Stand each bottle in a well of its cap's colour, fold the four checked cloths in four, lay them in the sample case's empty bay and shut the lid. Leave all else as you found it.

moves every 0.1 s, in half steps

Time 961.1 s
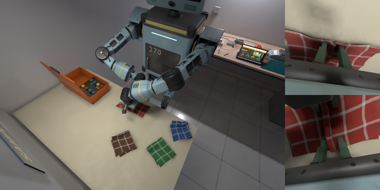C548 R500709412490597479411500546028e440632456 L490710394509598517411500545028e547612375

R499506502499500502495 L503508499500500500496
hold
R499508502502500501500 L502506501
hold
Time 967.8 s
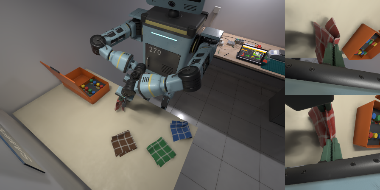C548 R478678413450586489414454523003e437609448 L473679394462587531414455523003e561599362

hold
hold
hold
hold
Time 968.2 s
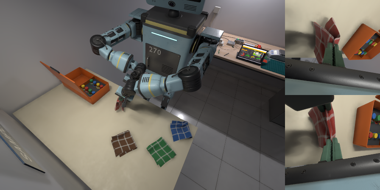C548 R478678413450586489414454523003e437609448 L473679394462587531414455523003e561599362

hold
hold
hold
hold
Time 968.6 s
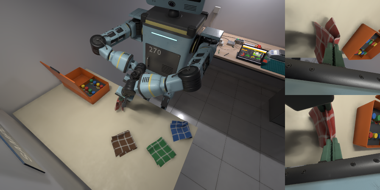C548 R478678413450586489414454523003e437609448 L473679394462587531414455523003e561599362

hold
hold
hold
hold
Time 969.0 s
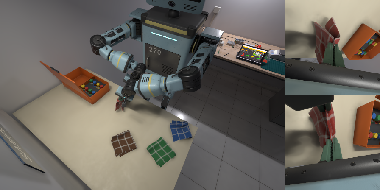C548 R478678413450586489414454523003e437609448 L473679394462587531414455523003e561599362

L500500500499500502500
hold
hold
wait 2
R503506499501500503500 L503508499501500503500
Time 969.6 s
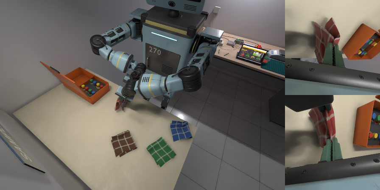C548 R478678413450586489414454523003e437609448 L473679394462587530414454523003e561599362

R507514500e513504487 L506514497502498504500
R513520498501500505500 L514520496503498506500
R519520495502500508500 L517520494501500510500
R527518493504500509500e540506463 L526518492501500510500
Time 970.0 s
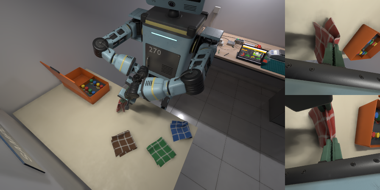C548 R482683413446584490417449522003e442611444 L476684393457585531416450522003e565602360

R533514491502500508500e547492456 L533514491502500508500
R536510491502500508500e547494460 L536510491503500506500
R536508491502500508500e547494463 L534510490503500506500
R534508490501500505500e549488464 L534508490500500507500
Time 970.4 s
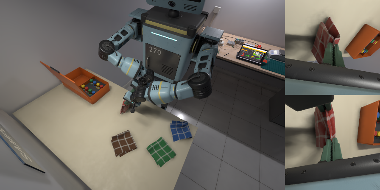C548 R489685410441581491420444521003e452610435 L483686391453582533419445521003e573603357

R536508491501500505500e545496471 L536508491501500505500
R536508491e538508478 L534508490
R533508491501500503500e535510484 L532506489501500503500
R529508494e532506484 L528508491501500503500
